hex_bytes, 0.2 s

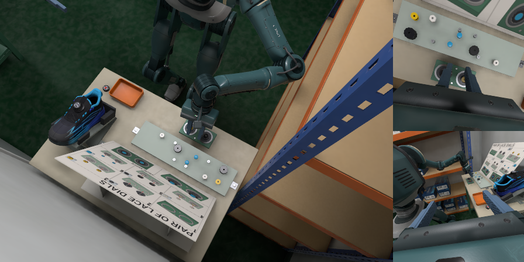R -386 768 748, 81 22 -54, -55 -2 -83, 110. L 8 952 337, -16 92 -36, -92 0 40, 30. Base. Camera 1015, 1 94 34, 100 -1 0

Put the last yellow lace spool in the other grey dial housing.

80080080080080080000096F62F89786D82470CBAF800800800
